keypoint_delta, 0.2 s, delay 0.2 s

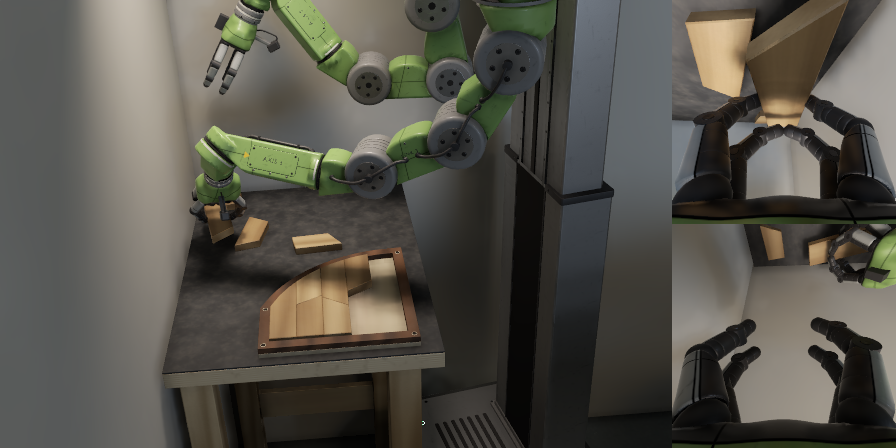R -297 581 1726, -52 85 -3, 4 -1 -100, 60, tips 18 -38 147, 18 38 147, -18 38 147, -18 -38 147. L -315 835 1593, -20 81 56, -97 -7 -25, 44, tips 19 29 147, 18 -31 147, -18 -7 141, -18 7 141. Base. Camera 910, -3 49 87, 100 6 0

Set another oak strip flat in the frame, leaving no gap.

R501500499500499505500499496t500500500i500500500m500500500r500500500 L598496452469503439410496479t500470488i500543481m500515492r500484492 B500500500
